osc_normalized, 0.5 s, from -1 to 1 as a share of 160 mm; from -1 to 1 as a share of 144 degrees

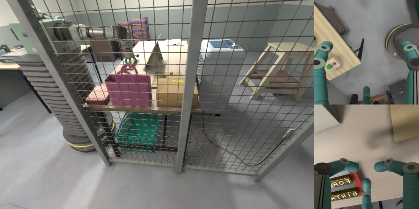R 302 -527 61, 0 0 -100, -72 69 0, 34, tips 0 -25 133, 22 12 133, -21 12 132. L 467 413 270, 0 0 -100, 0 -100 0, 142, tips 0 82 147, 71 -41 147, -71 -41 147. Base. Camera -898 -1015 579, 76 16 -63, 17 -98 -5

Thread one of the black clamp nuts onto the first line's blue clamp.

[-0.555, -0.607, -0.072, 0.000, -0.003, 0.248, 0.52, 0.000, 0.000, 0.000, 0.000, 0.000, 0.000, 0.000, 0.000, 0.000, -0.002, -0.001, 0.001, 0.000, 0.000, 0.000, -1.00, 0.000, 0.000, 0.000, 0.000, 0.000, 0.000, 0.000, 0.000, 0.000, 0.000, 0.000, 0.000]
